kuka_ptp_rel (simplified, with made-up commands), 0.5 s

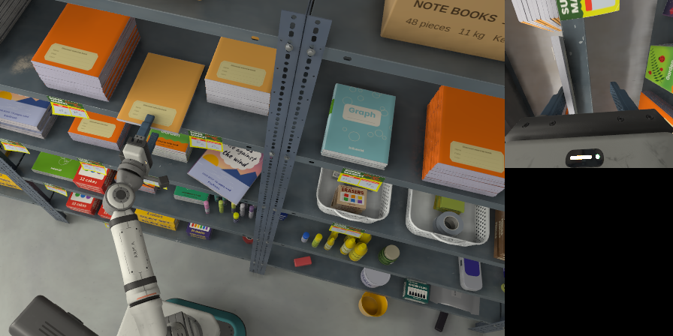R joints -34 -17 98 -71 36 159, 513 153 1353, 100 0 -6, -6 1 -100, 73. Torso joints 306. Camera -23 -230 2345, 44 8 -89, 25 -97 4

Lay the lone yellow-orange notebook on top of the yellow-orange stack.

PTP_REL {A1 -1.25, A2 -0.67, A3 -1.38, A4 -2.28, A5 0.90, A6 0.38}
GRIP(71.7)
